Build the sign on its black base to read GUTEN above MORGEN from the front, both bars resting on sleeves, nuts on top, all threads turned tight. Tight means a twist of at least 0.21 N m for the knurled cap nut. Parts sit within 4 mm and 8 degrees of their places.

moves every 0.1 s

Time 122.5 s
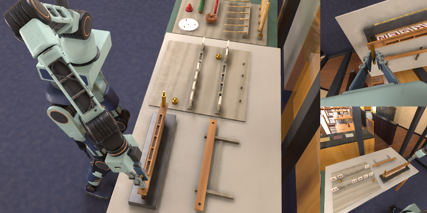C551 R489740375532594492520501598015e416632439

hold
hold
R500500500500500500521
hold
hold
hold
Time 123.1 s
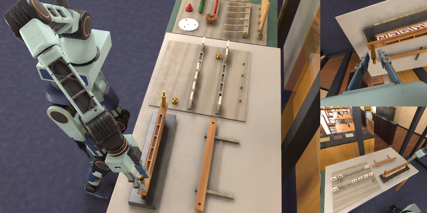C551 R489740375532594492520501598036e416632439

hold
hold
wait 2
R500491500500500500490
R500481500
R501467501500498500500
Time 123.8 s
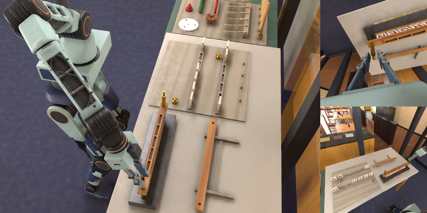C551 R489734376532594492520501598026e416630441

R504460503499497501500
R511464510499495502500
R519474520498492502500
R523488532497488504500
R525499542496485505500
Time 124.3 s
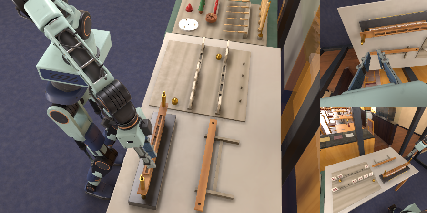C551 R497721386529595493504506600026e420622449

R525506547496483505500e511489512
R522508548496482505500
R520509549496482505500
R521509550497482505500
R519509550497482505500
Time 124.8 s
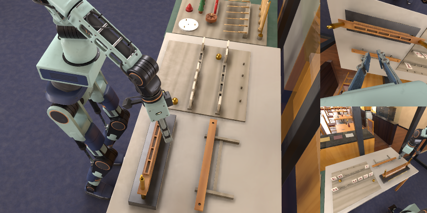C551 R508725410522597494474512596026e427616456

R518510550497481505500
R517510550498482505500e516498506
R518510551498482505500e517499504
R517511551498482505500
R517512551499481505500
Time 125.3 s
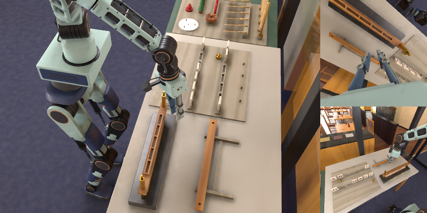C551 R519731440514599495439513578026e437614461

R516512551499481505500
R516513550499482505500
R516514550499482504500
R516515550500481504500e528511499
R516516550500481504500e530514497
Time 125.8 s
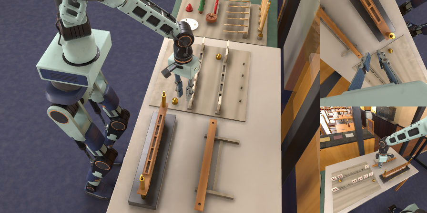C551 R528739466506600497415507552026e451617462

R516517549500482504500
R516520549501482504500
R516522548501483504500
R517524545501486503500
R517525541500491502500
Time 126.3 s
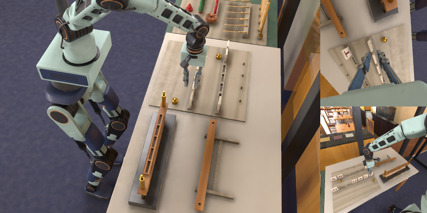C551 R536749489500600498404500527026e471627464

R514523533500495500500e529519508
R510517522e519514505
R505508510e508506503
Re502501501
hold
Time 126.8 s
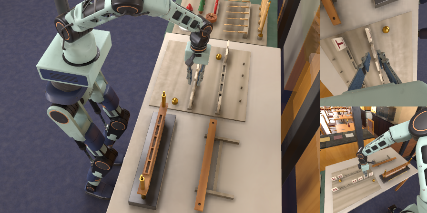C551 R541756500500600498403500522026e481633467

hold
hold
hold
R500508500501499500500
R500516500
R500519500
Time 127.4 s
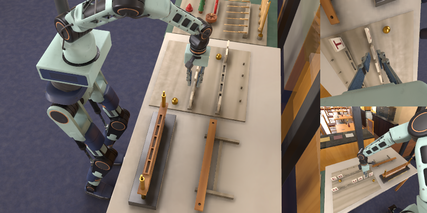C551 R541760499500600499402500521026e482635466

R501517500
R500511500
R500503500500500500500
hold
hold
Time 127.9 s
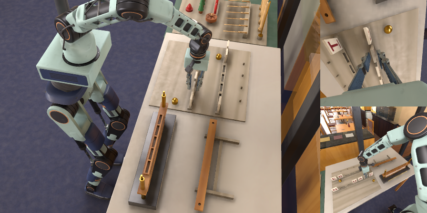C551 R541764499500600499402500521026e485637466

R500500500500500500474
hold
hold
hold
hold
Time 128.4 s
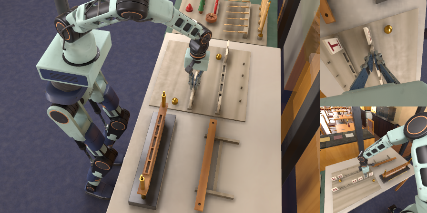C551 R541764499500600499402500521007e485637466

hold
R500499500
R501492500
R503484498
R509476491
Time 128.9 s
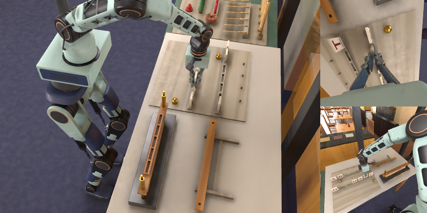C551 R542760499500600499402500521007e483636466

R513472482500500499500
R507470471501500498500
R496469461501500498500
R485471457501500497500
R478475458501499497500e456483482
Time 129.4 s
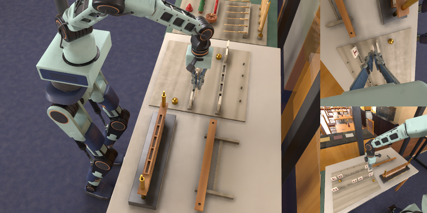C551 R540744481504600500402504521007e469628460

R472478459501499497500
R469481461502500497500
R466483462502500497500
R464484462501500497500
R463487463501500498500
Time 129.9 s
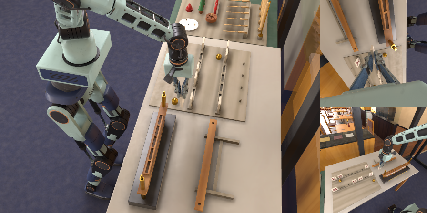C551 R522734460510599503403510521007e443619455

R461490464501500498500
R460497467501499498500
R461503470501499498500
R470508478
R480510486e484505494
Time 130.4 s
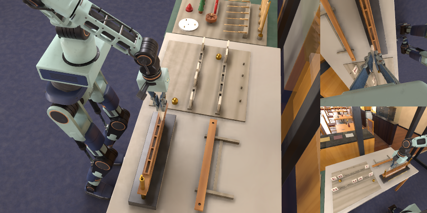C551 R503735445514599505403512520007e421617455

R490508494e494503496
hold
hold
hold
R499503501500501500500
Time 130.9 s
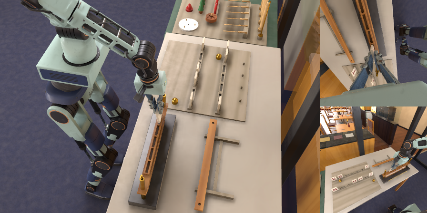C551 R501736444513599505403512520007e420618454

R498506501
R498505501
R498502500
R497502499501500500500
R497503498
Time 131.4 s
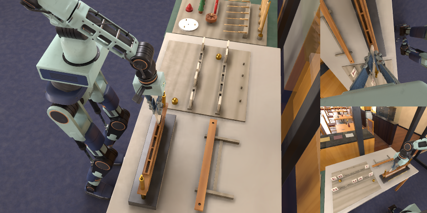C551 R500738445514599505403513521007e420618454

R499503499500500502500
R501505499498500505500
R504507501497500509500
R505508501497501510500
R504510501498501508500
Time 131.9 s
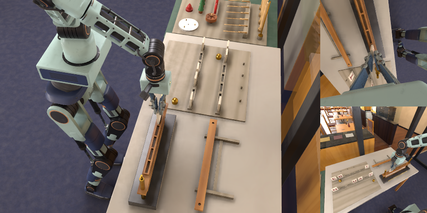C551 R502738445503600501402502521007e428618454

R502510500498500506500
hold
hold
hold
R499503500501500499500
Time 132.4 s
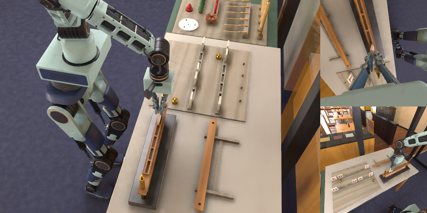C551 R503738445499600499402500520007e432618454

R498497499502500497500
R495494499504500492500
R493493498505500487500
R495496498504500490500
hold
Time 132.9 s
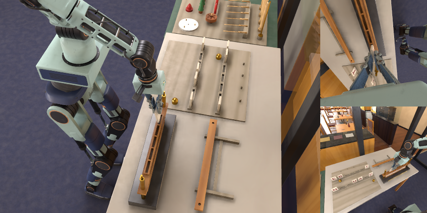C551 R500736445514599506403512521007e420617455

hold
hold
R499503500
R499506500499500499500
R499506500
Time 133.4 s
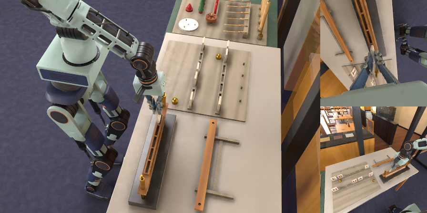C551 R500737445514599505403513521007e420618454

R498502500
R498501499
R498502499
R500503499499501503500
R502504499498501505500
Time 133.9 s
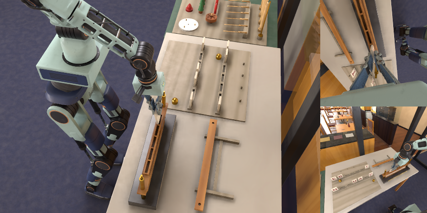C551 R500738445512599504403511521007e421617455

R504506501497500508500
R505507501497500509500
R505509501498500508500
R503509501499500506500
R501509500499500503500
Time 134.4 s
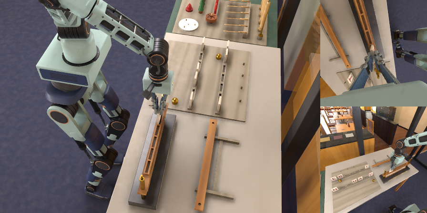C551 R502738445499600499402499521007e432618455

hold
R500509500
hold
R500508500
R499502500501500499500
R499496500502500496500
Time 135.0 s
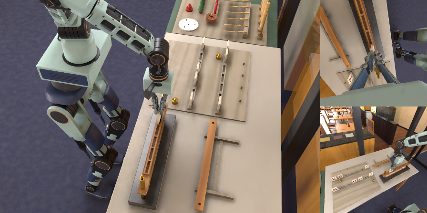C551 R502738445500600500402500521007e432617455

R496494499504500491500
R493494499505500487500
R495496498503500490500
R499498499501500496500
hold
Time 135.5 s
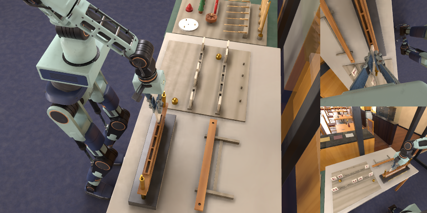C551 R501736445514599505403513521007e420616456

hold
R499504499
R499507499501499500500
R499506500
R498502499
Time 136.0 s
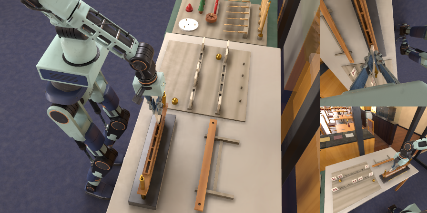C551 R500738445514599506403513520007e420618454

hold
R498502499
R500503499499501502500
R501504500498501505500
R504505501497500508500
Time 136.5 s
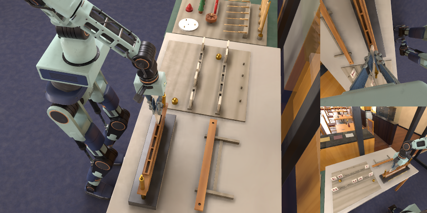C551 R500738445510599503403509521007e422617455

R505507501497500509500
R504509501497500508500
R503509501498500506500
R501509499499500503500
hold
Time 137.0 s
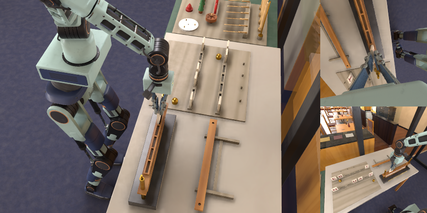C551 R502738445500600499402500520007e432617455

hold
R499502500501500499500e495502497
R499496499502500497500
R496493499504500491500
R493493499505500487500
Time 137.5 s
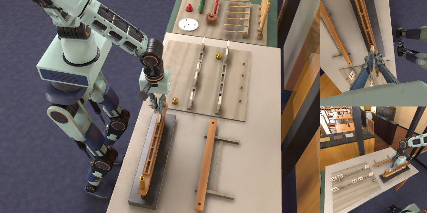C551 R501736445508600503402508520007e427617455

R494496498503500490500
hold
hold
hold
R500503500
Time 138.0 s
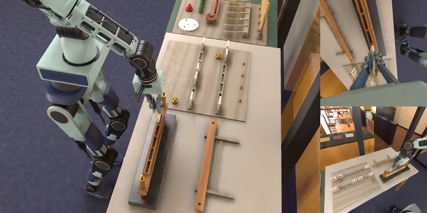C551 R500736445514599505403513520007e420617456

R500506500500501499500
R499506500
R498503499
R498501499
R498501499
